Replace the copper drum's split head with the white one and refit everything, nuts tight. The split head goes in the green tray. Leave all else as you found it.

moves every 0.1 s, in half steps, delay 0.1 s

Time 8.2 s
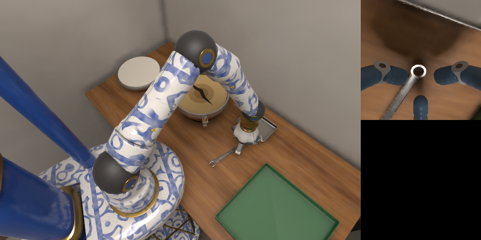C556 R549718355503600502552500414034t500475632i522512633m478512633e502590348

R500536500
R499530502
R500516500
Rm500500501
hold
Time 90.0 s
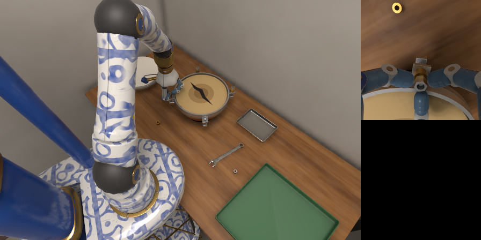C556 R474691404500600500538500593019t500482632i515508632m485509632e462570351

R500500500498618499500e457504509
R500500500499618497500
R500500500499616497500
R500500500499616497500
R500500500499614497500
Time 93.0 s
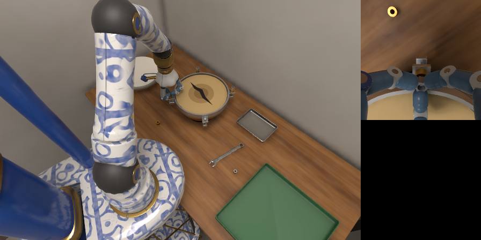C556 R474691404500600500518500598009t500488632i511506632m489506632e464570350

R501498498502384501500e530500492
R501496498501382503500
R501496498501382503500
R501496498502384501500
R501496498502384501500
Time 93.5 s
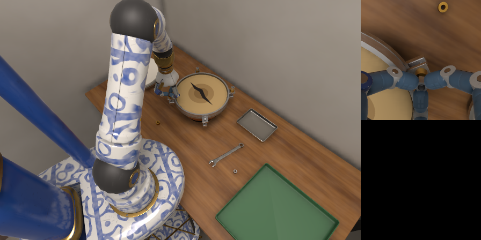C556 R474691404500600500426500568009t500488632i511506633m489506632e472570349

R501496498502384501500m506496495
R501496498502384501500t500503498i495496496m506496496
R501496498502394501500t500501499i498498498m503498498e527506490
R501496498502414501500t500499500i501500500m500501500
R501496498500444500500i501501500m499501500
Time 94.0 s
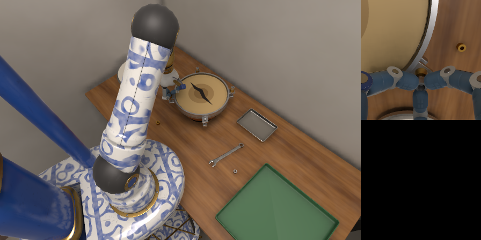C556 R474691404500600500406500467009t500488632i511507633m488506633e481572347

Rt500498500i502501500
Rt500498500i502501500m499501499
R501498498502500501500t500497500i503501500m499502499
Ri502501500m498502499
R500500500
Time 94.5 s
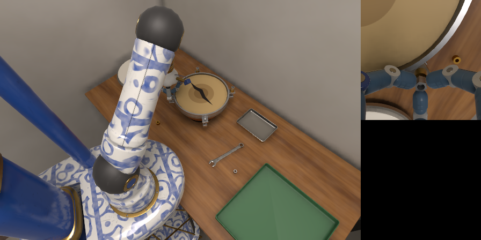C556 R474690404500600500417500444015t500485632i514508633m486508633e484573346

R500500500500502500500
R500500500498536499500t500499500m501500500
R498500499498584499500m501500500
R497500501498610499500
R498500499498616499500
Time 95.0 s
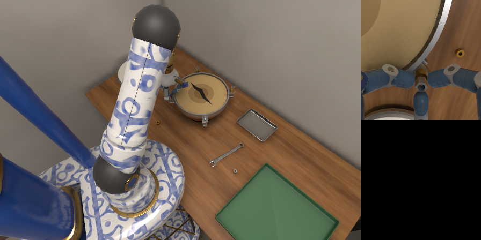C556 R474690404500600500402500482018t500483632i515508633m485509632e479571347

R500500500498618499500
R500500500498618499500
R500500500498616499500
R500500500498618499500
R500500500498616499500
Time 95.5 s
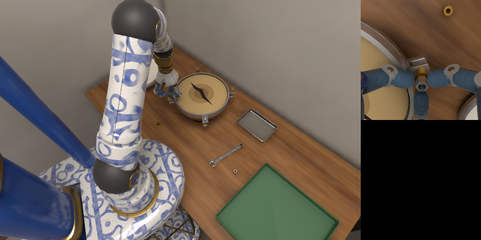C556 R474690404500600500434500575018t500483632i515508633m485509632e471570349

R498500499499618497500
R498500499499618497500
R500500500498616499500
R502500501498614499500
R500500500498616499500
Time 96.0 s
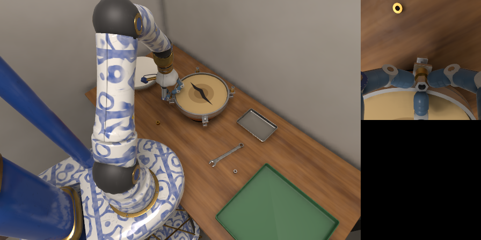C556 R474690404500600500548500588018t500483632i515508633m485509632e460570351

R498500499499618497500e457502509
R500500500499618497500
R500500500501616498500
R500500500501616498500
R500500500499618497500
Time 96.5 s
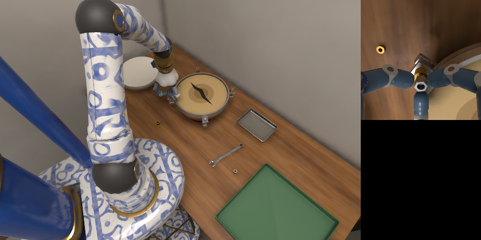C556 R474690404500600500600500506018t500483632i515508633m485509632e452570353

R500500500499616497500
R498500499499614497500
R498500499499616497500t500501501i499499500
R500500500500604500500t500505501i495497500m503497501
R500500500500588500500t500505500e467514508
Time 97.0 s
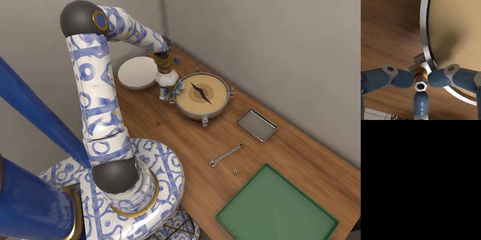C556 R473690404500600500539500408017t500484633i515508633m485509632e440574356

R501500498498556499500t500505499i495498499m504497500
R500500500499522497500t500500499i499500499m505497499
Rt500501499i498499499m502500499
Rt500503498i495497497m504498497
R500500500500496500500t500505497i493496496m505497496
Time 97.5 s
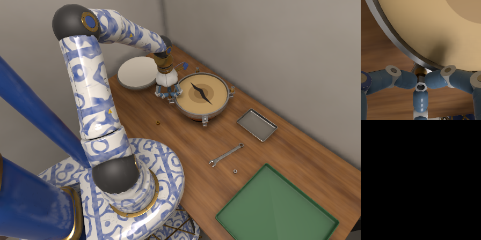C556 R474690404500600500506500400011t500486633i512507633m488506633e436575357

R501500498500462500500
R501500498501416503500
R501498498501390503500i494497496m505497497
R501498498501384503500t500505497i493496495m506497496
R500498500502382501500m507497496
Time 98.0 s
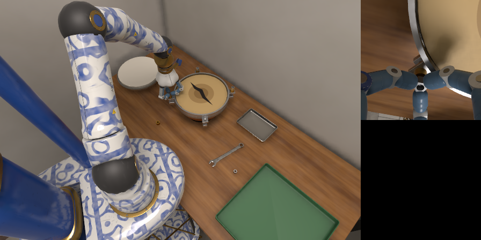C556 R474690404500600500556500417009t500487633i511506633m489506632e442573355

R501498498502384501500
R501498498501382503500
R501498498499382502500
R501498498502382501500
R501498498501384503500
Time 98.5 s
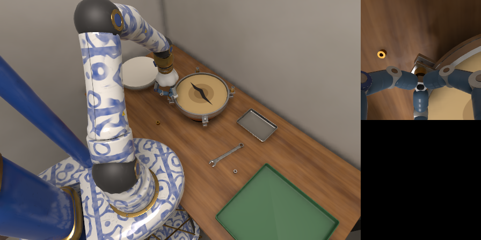C556 R474690404500600500597500526009t500487633i511505633m490506632e454570352

R501498498501382503500
R501498498501384503500
R501498498502384501500e528500491
R501498498502384501500
R501496498500384500500
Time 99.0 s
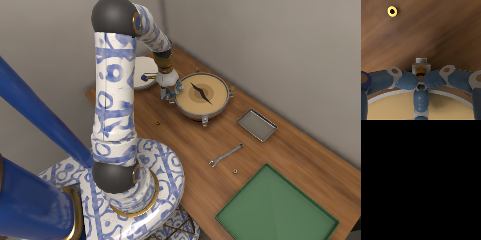C556 R474690404500600500529500596009t500488632i512506633m490506632e462569351

R501496498499382502500m505495495
R502496497501382503500
R502496497502384501500
R502496497502384501500
R503496499502384501500i492495494
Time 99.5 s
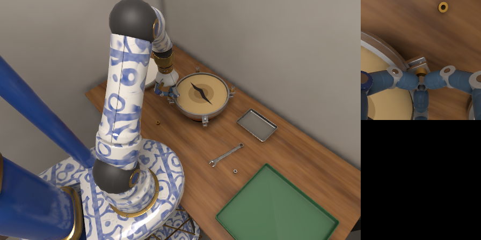C556 R474690404500600500419500559009t500488632i511506633m489507633e474570348

R503496499502382501500m507495494
R503496499502384501500t500503498i493495495m506495495
R503496499502396501500t500501499i497498498m503498498
R504496498502414501500t500499500i501500500m500501500e523504493
R501496498500444500500i501500500m500501500
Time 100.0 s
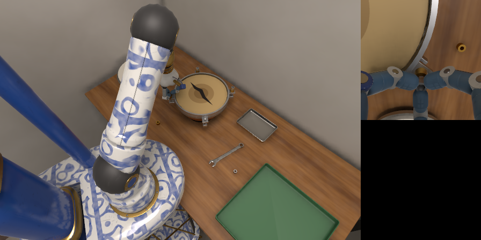C556 R474690404500600500406500467009t500488632i511507633m488507633e482572346

R501498498500478500500t500498500i502501500m500501499
Rt500497500i502501500m499501499
Rt500496500i503502500m498501499
hold
R500500500500524500500m499501499
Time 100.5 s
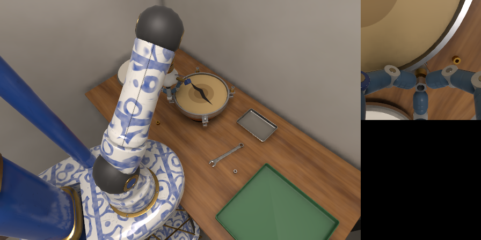C556 R474690404500600500417500444017t500484632i514508633m484509633e483573346

R500500500500570500500
R497500501498604499500m501500500
R497500501497614501500i501500499
R499500502498616499500
R500500500498616499500
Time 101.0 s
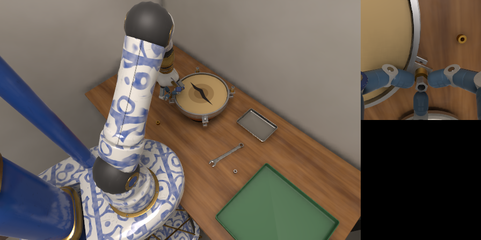C556 R474690404500600500400500509019t500483632i515509633m484509633e477571347

R498500499498614499500
R500500500498616499500
R500500500498618499500
R500500500498618499500
R498500499498614499500
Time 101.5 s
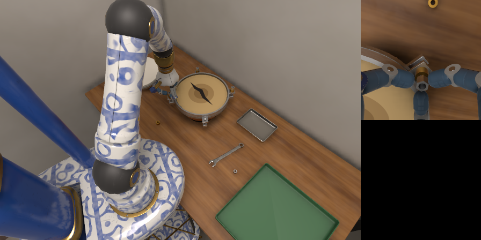C556 R474690404500600500465500594019t500483632i515509632m485509633e468569349

R499500502498616499500
R499500502499614497500
R500500500499614497500
R498500499498616499500e460502509
R500500500498616499500
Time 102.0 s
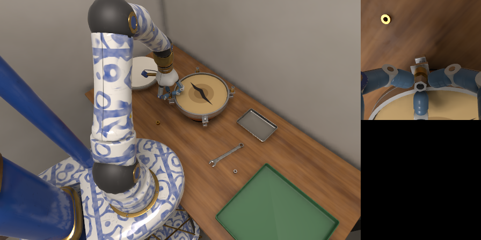C556 R474690404500600500576500565019t500483632i516509632m485509633e456570352

R500500500499616497500
R500500500499616497500
R500500500501602498500t500505500i496498500m505497500
R500500500501574498500
R498500499498542499500i496498500
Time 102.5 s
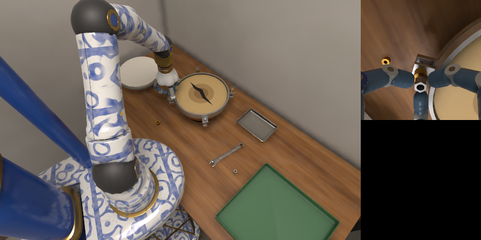C556 R474690405500600500597500474017t500484632i515509632m486508633e449571354

R500500500498518499500t500499500i496497500m500500499
Rt500500499i499499499m502498498
R500500500t500503498i497498497m505497496
Rt500505497i495497496m508495495
R500498500502478501500t500504498i496498497m506497496
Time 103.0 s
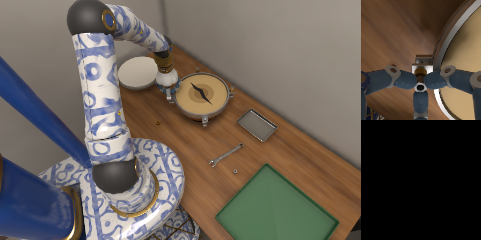C556 R474690404500600499590500456011t500487632i511506632m488507633e447571354

R500498500502430501500
R500498500502394501500i496498497m506496496
R500498500500384500500t500504498i495497497
R501498498500384500500i494497496m507496495
R501496498501384503500t500504497
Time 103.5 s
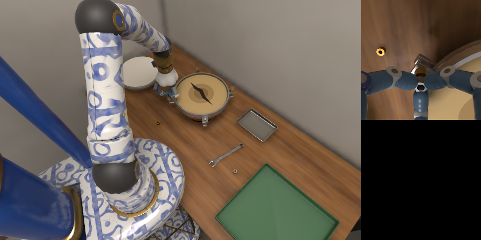C556 R474690404501600500597499523009t500487632i511506632m489506632e453570353

R501496498501384503500e533498492
R501496498501382503500
R501496498502384501500
R501496498502384501500
R501496498500386500500
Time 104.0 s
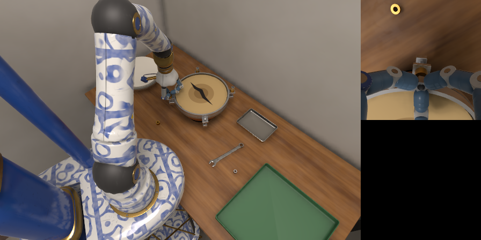C556 R474690404500600501510499599009t500488632i511506632m489507632e464569350

R501496498500384500500
R501496498501384503500
R501494498501384503500
R501494498502384501500t500504498m506495496
R501496498502382501500i494496495
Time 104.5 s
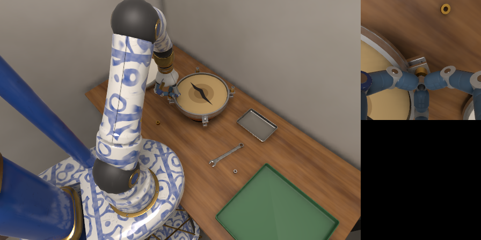C556 R474690404500600500422500562009t500488632i511507632m489507633e473570348

R501496498502384501500m507495495e530506492
R501496498502384501500
R501496498502396501500
R504498498502426501500
R501498498500456500500i495497497
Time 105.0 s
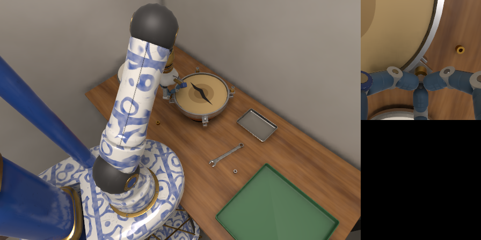C556 R474689404500600500411500454008t500489632i510506631m489506633e483572345

R501500498500482500500
hold
hold
R501494498
R499484497
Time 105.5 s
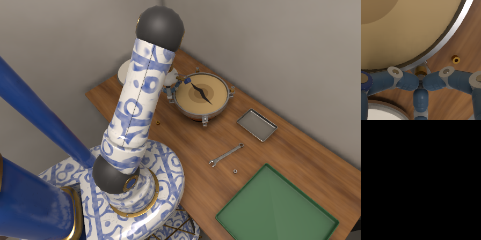C556 R474689404500600500419500442008t500489632i510505631m489506633e484573345

R486472492500506500500
R467466485500512500500
R440476476500518500500
R416492466500524500500
R405510460497526501500
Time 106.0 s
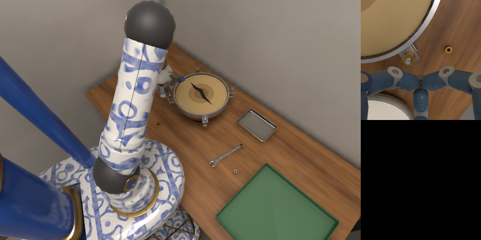C556 R467683401500600501414500449008t500488632i510505631m489506633e479567341

R405522460497526501500
R410536463500526500500
R412548464500528500500
R423562466499528502500
R434574470499526502500
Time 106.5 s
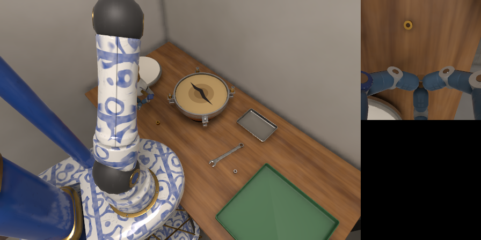C556 R439693390500600501403500476008t500488632i510505631m489506633e461567348

R449584476500526500500
R462590482500526500500i495499497
R477586488500522500500
R490574494500518500500
R497554498
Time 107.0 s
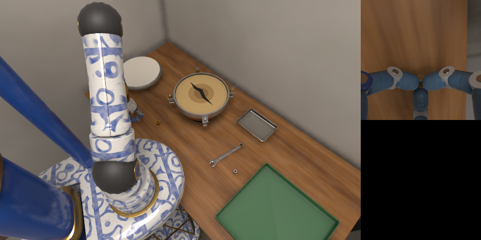C556 R428716385500600500400500498007t500488632i510506631m489506633e446580362

R501534498t500503498i496499498m505497496
R501516498t500501499i499500499m502499498
Rt500499500i501500500m499500500
R500500500t500498500i501501500m499501500
R500500500500502500500t500497500i502501500m498501500
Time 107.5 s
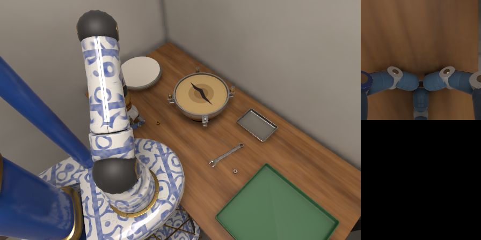C556 R428722385500600500400500501008t500488632i510506631m489506632e444583365

Rt500497500i503502500m497502500
Rt500495500i505502500m495503500
Ri504502501
hold
Rt500499501
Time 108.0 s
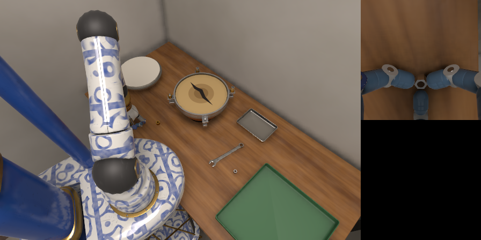C556 R428722385500600500400500502020t500482632i515508632m484509632e443583365

Rt500499501i501501501
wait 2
R500472500500504500500t500499500i501501500m499501500
R503442502500510500500
R510420503500522500500
R516410507500532500500
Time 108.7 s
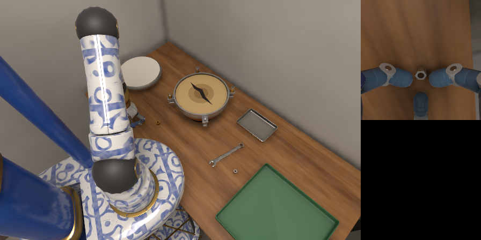C556 R428716385500600500400500505023t500480633i517510633m483510632e446579361

R529410515500536500500e530444441
R542414520498538499500
R553424525497538501500
R564432529497538501500
R576446533498538499500
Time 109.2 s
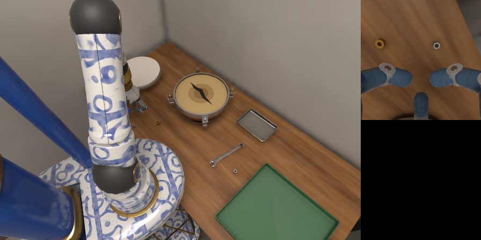C556 R437693389500600501408500538024t500480633i517510633m483510633e455565346

R581456536500538500500
R585468537500536500500
R587478538500536500500
R587490538498538499500
R581502536498534499500
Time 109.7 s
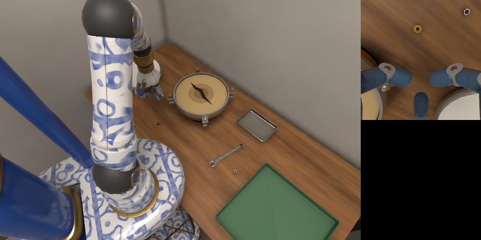C556 R459682398499600501427499568024t500480633i517510633m483510633e463563341

R561516527501526498500
R537524515501518498500
R516516507
hold
hold
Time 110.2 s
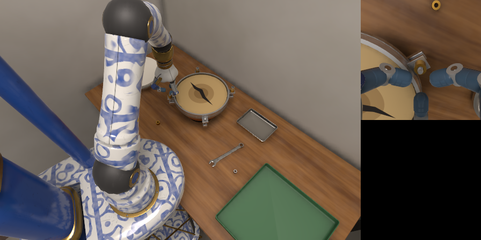C556 R474685405500600500443500582024t500480633i517510633m483510633e469568347

hold
R499520497
R499538497t500503500i498498500m502498500
R498540499t500505500i496497500m504497500
R498532499t500505500
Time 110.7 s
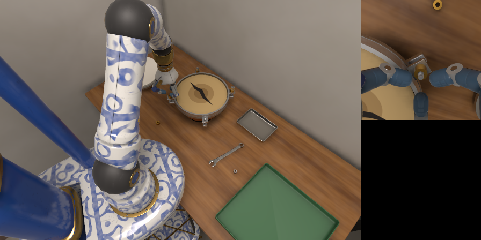C556 R474689404500600500443500582023t500481633i517510633m483510632e469569349

R501518498t500504500i495498500m504498500
Rt500504500i495498500m504498500
Rt500500499i499500500m501500500
R500500500500502500500t500501498i496498497m504498497
Rt500504496i493496494m507496494
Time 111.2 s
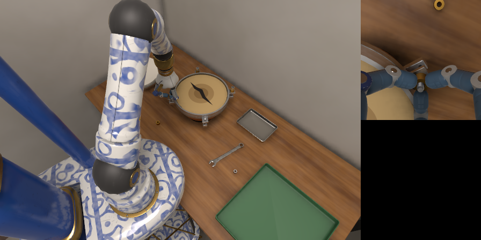C556 R473693404500600500443500582013t500486633i513507633m487508633e470571351

Rt500506496i491495493m509495493
R500498500t500503498i495497496m505497496
R500490500
R500480500
R501472498
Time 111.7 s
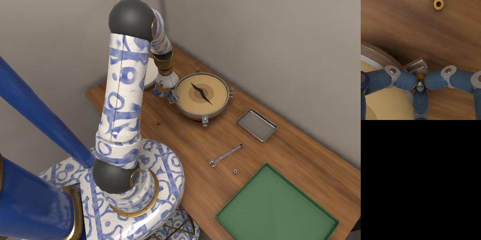C556 R473693404500600500444500583012t500486632i512507632m487507632e470571350

R501466498
R500456500
R496444500500504500500
R478446489500528500500
R457456479500556500500
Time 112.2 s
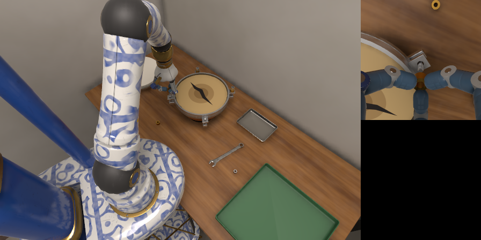C556 R473680404500600500447500585012t500486632i512507632m488507632e466564343

R437484469498580499500t500505498i494496496m506496496
R427514466498592499500t500505497i493496495m507495495
R427536466498596499500i493495495
R433548467499596502500t500506496
R445562472500596500500
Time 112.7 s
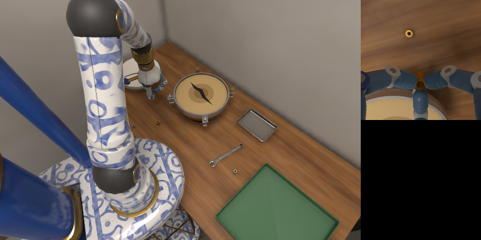C556 R457681396501600500516500599012t500486632i512507632m487507632e455561340

R453570477500596500500e446524535
R460576481500596500500
R470582484500596500500
R479586488500596500500
R485584491500592500500
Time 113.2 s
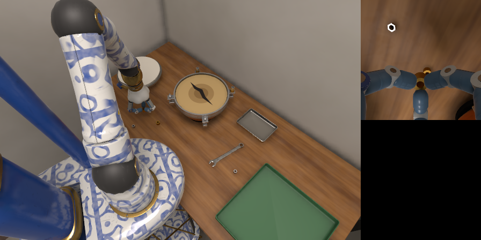C556 R444703390500600500593500538012t500486632i512506632m487507632e440572354

R491574495502578501500
R497566498502562501500
R498548499500534500500
R498532499500512500500t500504497i494497496m505496496
R499516497t500501499i498499499m502499499
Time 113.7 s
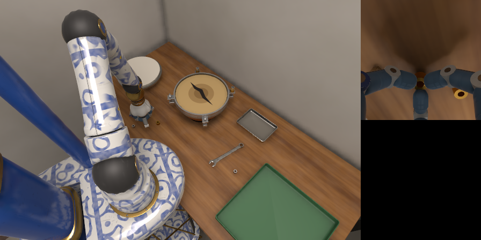C556 R442720390500600500599500484012t500486632i512506632m488507632e436582362

Rt500499500i501500500m499500500
R500500500t500499500i501501500m499501500
Rt500498500i502501500m498501500
Rt500497500i503502500m497502500
Rt500495500i504503500m496502500
hold
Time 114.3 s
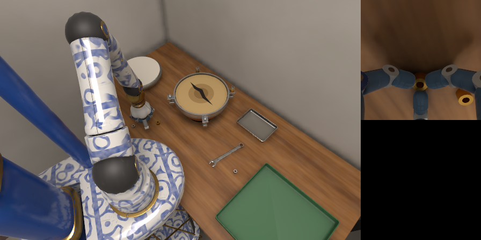C556 R442722390500600500598500483016t500484632i514507632m486508632e437584364

Ri503502501m498502501
hold
hold
hold
R502468501500504500500
R505436503501508498500
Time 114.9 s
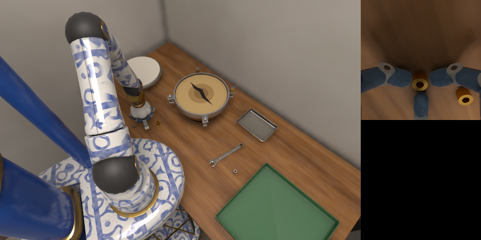C556 R442721390500600500598500482024t500480632i518510632m483510633e436581362

R513414510501514498500t500502499i497499498m503498498
R523406521500520500500t500501500i499500500m501499500
R539408532498524499500t500502500i497499499m503498499
R550416541498524499500t500504498i495497497m505497497
R559428549498524499500t500500501i500500501m499500501
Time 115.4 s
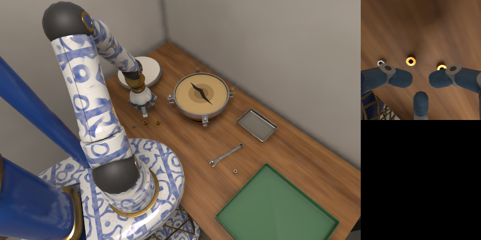C556 R449698395500600501594501466020t500481632i515509632m485509632e436569349

R567438556498524499500
R573448562499524497500m497502502
R576458564501524498500i502501501
R578468565500524500500
R578474565500524500500
